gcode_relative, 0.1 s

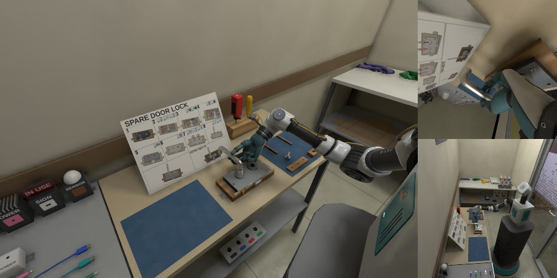R 490 -221 910, 28 96 8, 4 7 -100, 15, tips 15 32 124, 24 62 126, 6 62 125, -10 43 56, -22 42 51. Base. Camera 175 288 1452, 52 -60 -61, -77 -64 -3

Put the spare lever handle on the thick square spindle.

G91 G1 X0.0 Y0.0 Z0.0 A0.0 B0.0 C0.0 S21.2
M100 (thumb) 0.2 -2.5 0.2
M100 (index) 0.0 2.6 0.3
M100 (middle) 0.0 2.4 0.4
